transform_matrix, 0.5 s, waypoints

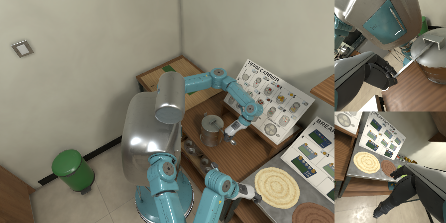R 401 -313 1052, 0 0 -100, 100 0 0, 96, tips 15 -12 123, 21 106 124, 4 106 125. L 429 55 925, 0 2 -100, 86 50 1, 4, tips 15 -36 124, 24 -55 126, 6 -54 125. Base. Camera 198 -620 1947, -9 65 -75, 100 4 -9
right matrix: 0.001 1.000 0.001 0.401 1.000 -0.001 0.001 -0.313 0.001 0.001 -1.000 1.052; gripper: 0.096; thumb: 0.015 -0.012 0.123; index: 0.021 0.106 0.124; middle: 0.004 0.106 0.125
left matrix: -0.504 0.863 -0.002 0.429 0.863 0.504 0.023 0.055 0.021 0.010 -1.000 0.925; gripper: 0.004; thumb: 0.015 -0.036 0.124; index: 0.024 -0.055 0.126; middle: 0.006 -0.054 0.125
base: 0.000 0.000 0.000

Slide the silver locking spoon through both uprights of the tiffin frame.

right matrix: 0.002 1.000 0.002 0.401 1.000 -0.002 -0.001 -0.313 -0.001 0.002 -1.000 1.051
left matrix: -0.503 0.864 -0.009 0.402 0.864 0.503 0.024 0.095 0.025 0.005 -1.000 0.925; gripper: 0.000; thumb: 0.016 -0.046 0.121; index: 0.023 -0.049 0.124; middle: 0.006 -0.049 0.122
